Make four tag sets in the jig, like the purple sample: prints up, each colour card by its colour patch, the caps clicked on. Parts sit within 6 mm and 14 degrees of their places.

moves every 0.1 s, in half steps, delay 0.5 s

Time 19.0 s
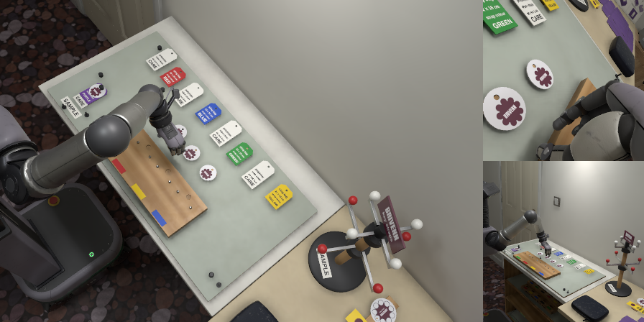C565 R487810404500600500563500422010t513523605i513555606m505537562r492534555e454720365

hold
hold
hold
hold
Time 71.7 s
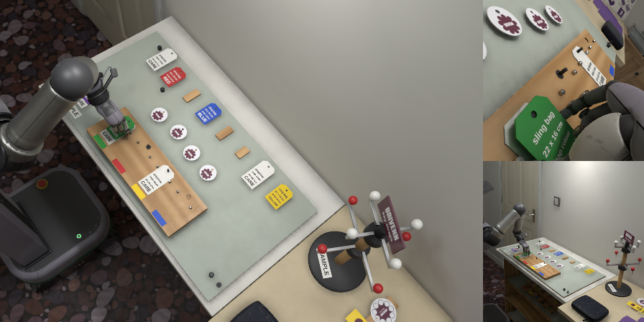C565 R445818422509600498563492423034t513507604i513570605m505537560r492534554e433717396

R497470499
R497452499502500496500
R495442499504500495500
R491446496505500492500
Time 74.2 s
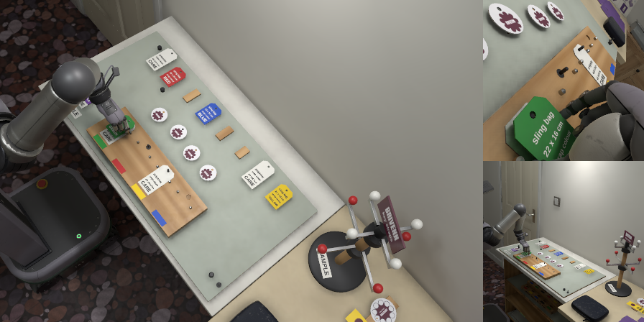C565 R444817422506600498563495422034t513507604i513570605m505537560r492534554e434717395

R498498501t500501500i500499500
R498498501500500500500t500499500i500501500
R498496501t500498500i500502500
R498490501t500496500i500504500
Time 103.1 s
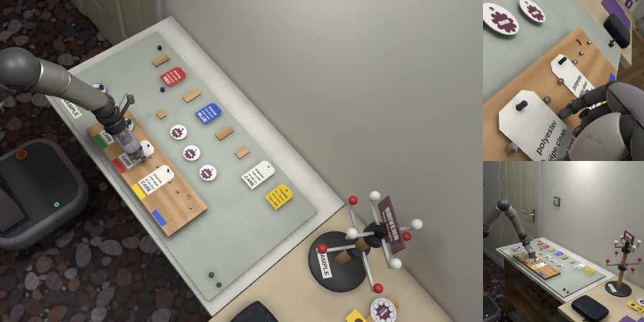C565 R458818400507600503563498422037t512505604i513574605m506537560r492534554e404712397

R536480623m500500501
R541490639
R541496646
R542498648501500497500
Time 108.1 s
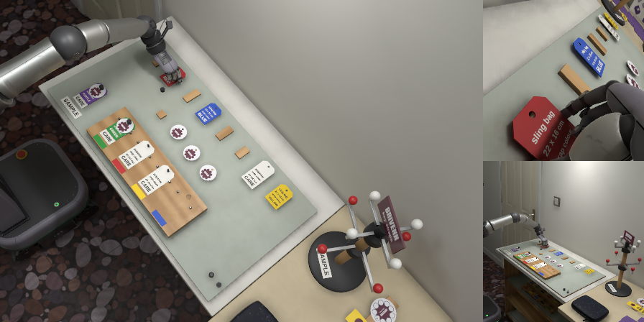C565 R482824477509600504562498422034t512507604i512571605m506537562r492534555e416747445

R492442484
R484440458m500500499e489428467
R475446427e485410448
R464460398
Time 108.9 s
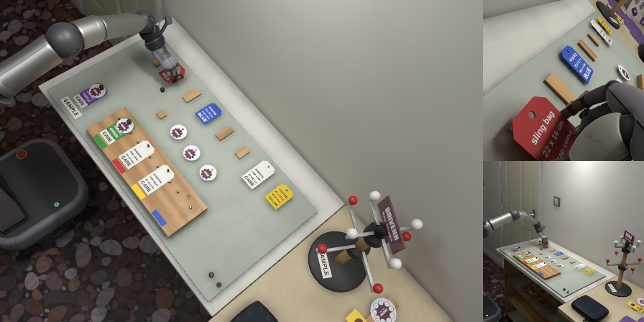C565 R482816475509599504563498422034t512507604i512570605m506537560r492534554e415740442

R453500367e472444426
R453500367
R454500369
R454498369
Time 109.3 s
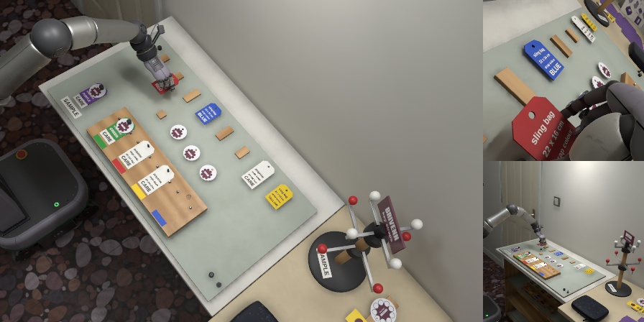C565 R477811458510599505563497422034t512507604i512570605m506537560r492534554e413725430

R454498369
R455500371
R456502377
R461504393e469480460
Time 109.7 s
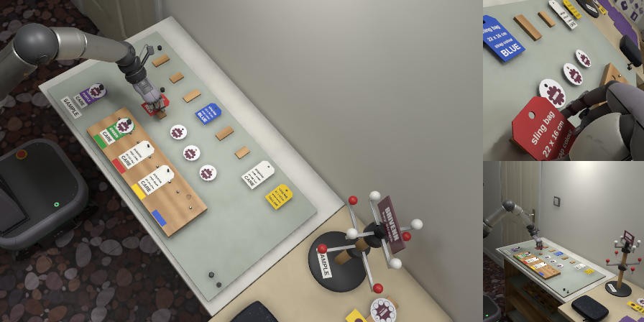C565 R470811437510599505563498422034t512507604i512570605m506537560r492534554e409716418

R469506414498500501500e475482489
R478506441e483488510
Re492492514
hold
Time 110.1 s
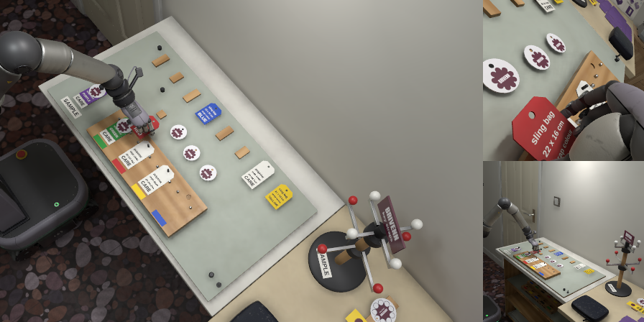C565 R463811417509599505563498422034t512507604i512570605m506537560r492534554e404710406

hold
R497498499
hold
R498498501
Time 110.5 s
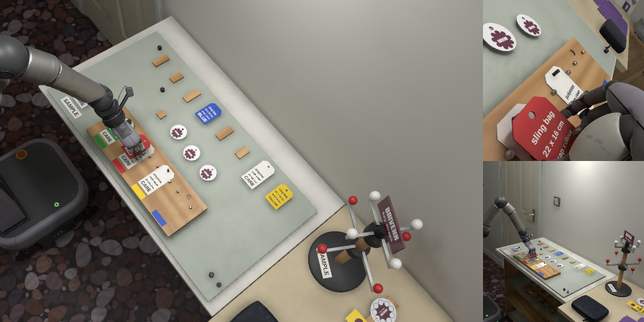C565 R458812401509599505563498422034t512507604i512570605m506537560r492534554e399707402

R503502505
R512512512497500502500
R516520516
R516524516495500503500
R513522511
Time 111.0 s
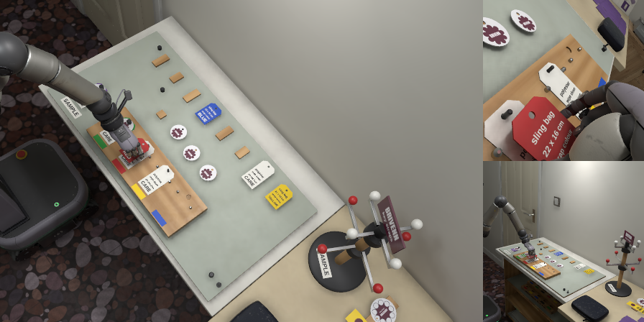C565 R457812400509600504563498422034t512507604i512570605m506537560r492534554e399707403

R508520502
R503516498
R501514497
R499512498
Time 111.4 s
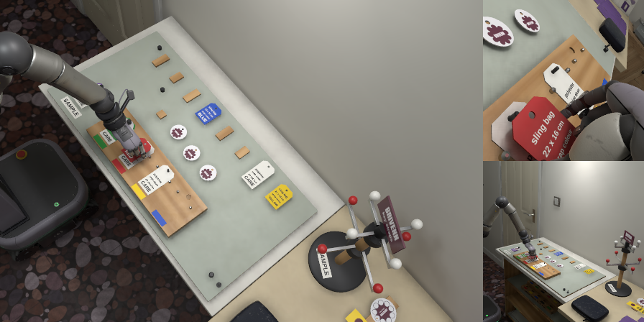C565 R459814401508600503563497422034t512507604i512570605m506537560r492534554e401708404

hold
hold
hold
hold
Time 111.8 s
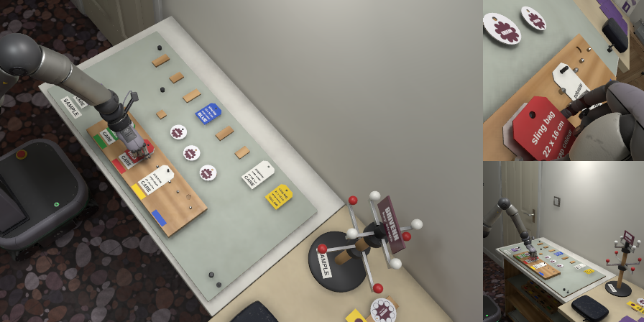C565 R461817401507600502563497422034t512507604i512570605m506537560r492534554e404711406

hold
R498478501501500497500
R495462499502500496500
R486456492503500493500
R476466487503500493500e461472498
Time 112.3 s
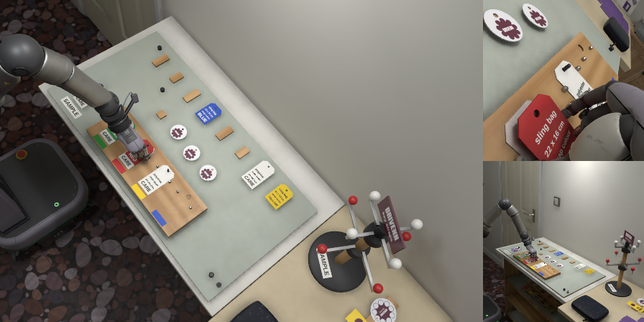C565 R461819401507600502563497422034t512507604i512570605m506537560r492534554e406712406

R477480486504500495500e471480506
Re484490508
hold
hold
hold
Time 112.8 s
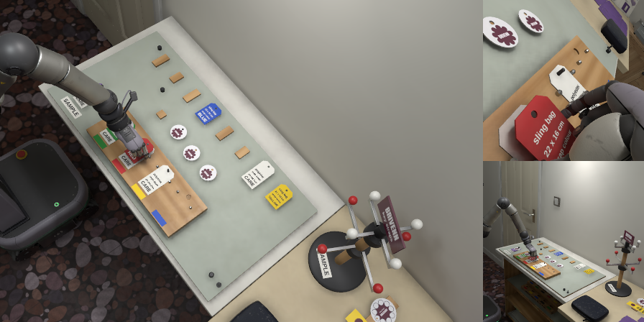C565 R460815401509600503563496422034t512507604i512570605m506537560r492534554e402709405

R506504510495500508500
R514510520492502514500
R517516525490502518500
R516520523491502517500
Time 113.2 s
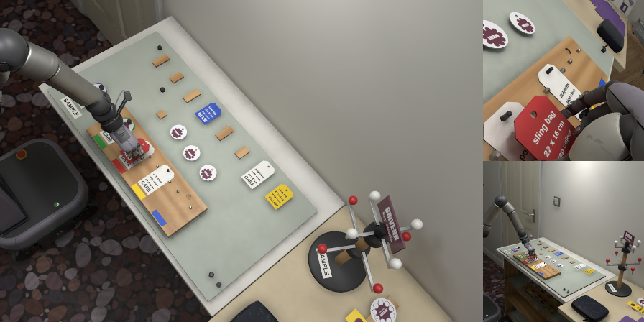C565 R458812399511599505563497422034t512507604i512570605m506537560r492534554e399707406

R510518513
R505516501497500507500
R501514497499500503500
R499512498
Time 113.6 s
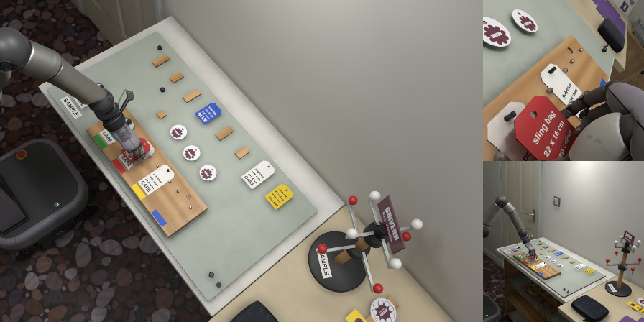C565 R459813400507600502563497422034t512507604i512570605m506537560r492534554e400707407

R500510500
R498510501
hold
hold
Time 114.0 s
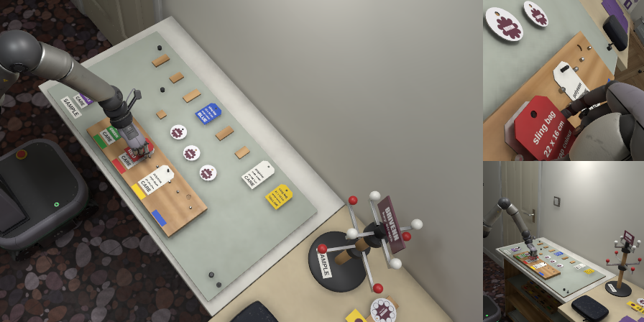C565 R461816402501600499562499422034t512507604i512570605m506537560r492534554e404711408

R498500501
hold
hold
hold
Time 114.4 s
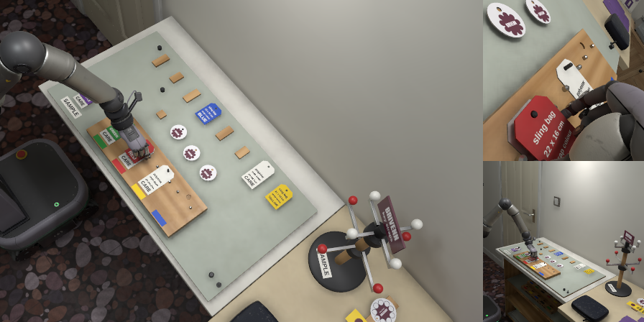C565 R461818402500600499562499422034t512507604i512570605m506537560r492534554e406712409

hold
R498500501
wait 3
R499498503t500501500i500499500
R499496503t500499500i500499500
Rt500498500i500502500
R498494501t500497500i500503500
R498490501t500496500i500505500
R497482499i500505500m500500501r500500501
R498472501m500500502
R499464503500498500500
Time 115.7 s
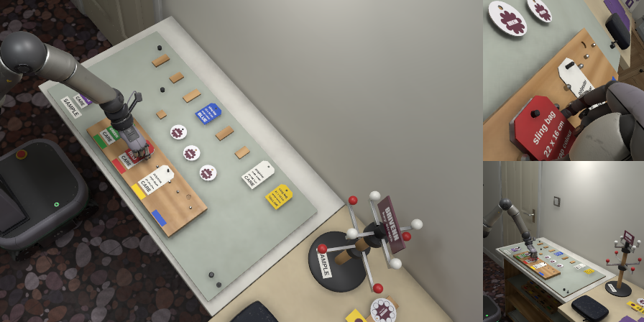C565 R461819402500600499562499422034t512506604i512570605m506537560r492534554e406712409

R515460514500490500500r500500501
R535460528500482500500m500500501
R561468547499472498500r500500501
R579480562499464498500
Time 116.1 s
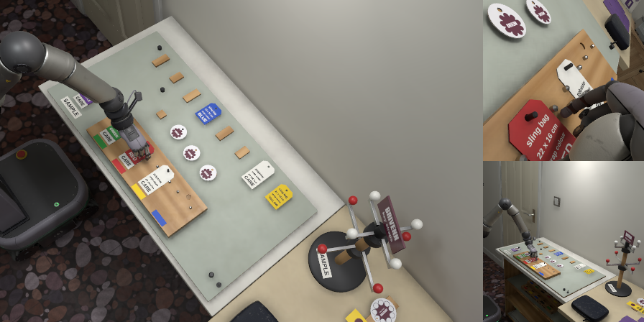C565 R461818402500600499562499422040t512503604i512575605m506537560r492534554e405712408

R590490572499460498500
R594496574499458498500e543538509
R590504572499458498500e545542513
R581512566501462497500e543544514
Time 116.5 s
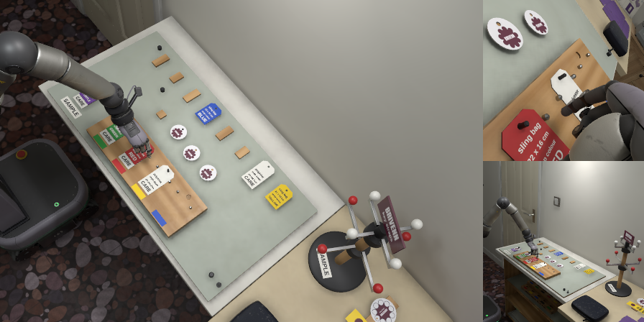C565 R463812403500600499565499424042t512501604i512577605m506537562r492534555e403709406

R563522551501468497500
R545526536501476497500
R524520521499484498500
R511510510
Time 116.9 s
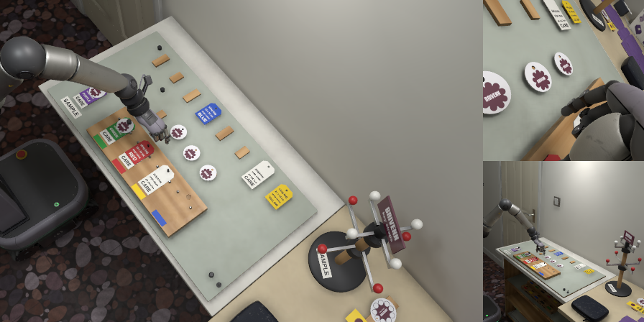C565 R476810413501600499579498439042t512501604i512577605m506536562r492534555e407713406

R502502503500496500500
hold
hold
hold
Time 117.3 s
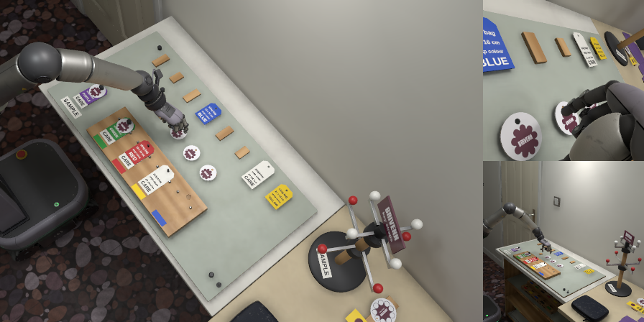C565 R487813422502600499589498454042t512501604i512577605m506536562r492534555e414720408

R498514501
R500530500
R500544500
R500546500
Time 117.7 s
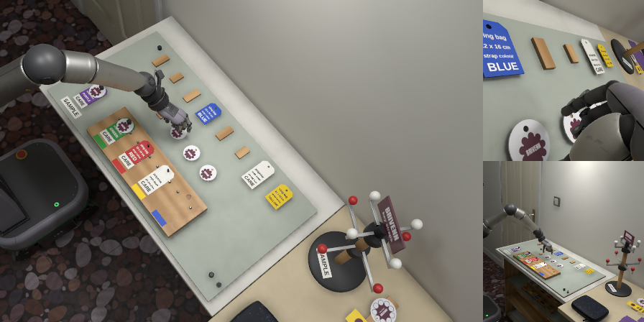C565 R489814423502600499591498458042t512501604i512577605m506536562r492534555e415722408

R497540499
R497530499
R497518499
R498510501
